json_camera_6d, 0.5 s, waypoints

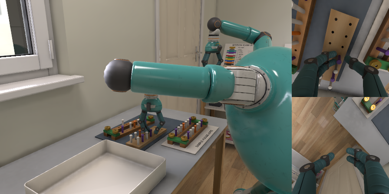R 367 -157 1264, 3 96 27, -97 9 -22, 29, tips 0 -24 145, 12 23 147, -12 23 147. L 25 143 982, 2 97 26, 93 8 -35, 19, tips 0 19 145, 12 -17 147, -12 -17 147. Base. Camera 445, -2 -96 -27
{"right": {"position": [0.367, -0.157, 1.264], "rotation": [0.233, 0.252, -0.939, -0.972, 0.091, -0.217], "gripper": 0.029, "thumb": [0.000, -0.024, 0.145], "index": [0.012, 0.023, 0.147], "middle": [-0.012, 0.023, 0.147]}, "left": {"position": [0.025, 0.143, 0.982], "rotation": [0.355, -0.249, 0.901, 0.935, 0.077, -0.347], "gripper": 0.019, "thumb": [0.000, 0.019, 0.145], "index": [0.012, -0.017, 0.147], "middle": [-0.012, -0.017, 0.147]}, "base": [0.000, 0.000, 0.000]}

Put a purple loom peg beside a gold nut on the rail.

{"right": {"position": [0.367, -0.157, 1.264], "rotation": [0.233, 0.252, -0.939, -0.972, 0.091, -0.217], "gripper": 0.030, "thumb": [0.000, -0.023, 0.145], "index": [0.012, 0.023, 0.147], "middle": [-0.012, 0.023, 0.147]}, "left": {"position": [0.026, 0.143, 0.982], "rotation": [0.355, -0.248, 0.901, 0.935, 0.076, -0.347], "gripper": 0.006, "thumb": [0.000, 0.008, 0.144], "index": [0.012, -0.018, 0.147], "middle": [-0.012, -0.009, 0.145]}, "base": [0.000, 0.000, 0.000]}
